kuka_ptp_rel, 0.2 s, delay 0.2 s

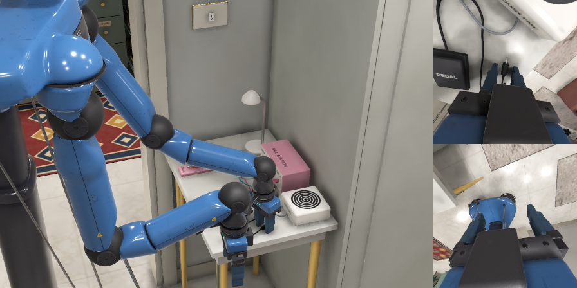R joints 0 -2 116 0 -114 1, 409 -213 875, 0 0 -100, 0 -100 0, 94. L joints -17 26 52 -4 -75 48, 568 77 733, 7 4 -100, 50 -87 0, 31. Torso joints 705. Base. Camera 165 -1335 2037, 15 81 -57, 98 -18 0

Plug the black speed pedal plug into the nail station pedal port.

L: GRIP(0.5)
